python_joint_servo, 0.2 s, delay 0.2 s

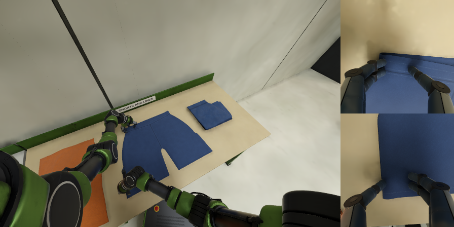R joints -68 11 70 35 -57 111, 227 257 839, 7 4 -100, 53 -85 0, 46, tips 0 -32 146, 12 31 147, -12 31 147. L joints 21 31 40 43 -65 82, 634 367 840, 7 4 -100, 53 -85 0, 46, tips 0 32 146, 12 -31 147, -12 -31 147. Torso joints 771. Base. Head 4 53. Camera 107 8 1769, 60 5 -80, 8 -100 0
right.servo_j([-1.183, 0.187, 1.230, 0.611, -0.997, 1.938])
right.gripper.move(0.046)
right.move_thumb(0.000, -0.032, 0.146)
right.move_index(0.012, 0.031, 0.147)
right.move_middle(-0.012, 0.031, 0.147)
left.servo_j([0.372, 0.542, 0.693, 0.752, -1.137, 1.429])
left.gripper.move(0.046)
left.move_thumb(0.000, 0.032, 0.146)
left.move_index(0.012, -0.031, 0.147)
left.move_middle(-0.012, -0.031, 0.147)
torso.move(0.771)
base.move(0.000, 0.000, 0.000)
head.move(0.077, 0.921)

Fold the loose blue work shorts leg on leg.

right.servo_j([-1.182, 0.193, 1.208, 0.618, -0.986, 1.927])
left.servo_j([0.372, 0.561, 0.642, 0.763, -1.114, 1.404])
